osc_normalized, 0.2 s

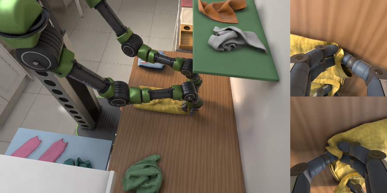R 673 -83 817, -10 13 -99, -99 10 11, 0, tips 0 -7 142, 12 6 143, -12 6 144. L 673 28 816, -10 -13 -99, 99 8 -11, 0, tips 0 7 142, 12 -9 144, -12 -9 144. Base. Camera 479 -593 1766, -7 51 -86, 99 14 0

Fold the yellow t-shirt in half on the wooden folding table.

[-0.004, -0.004, 0.003, 0.000, 0.000, 0.000, 1.00, 0.000, 0.007, -0.005, 0.000, 0.000, 0.000, 0.000, -0.009, -0.002, -0.003, -0.004, 0.005, 0.000, 0.000, 0.000, 1.00, 0.000, 0.000, 0.000, 0.000, 0.000, 0.000, 0.000, 0.007, -0.004, 0.000, 0.000, 0.000]
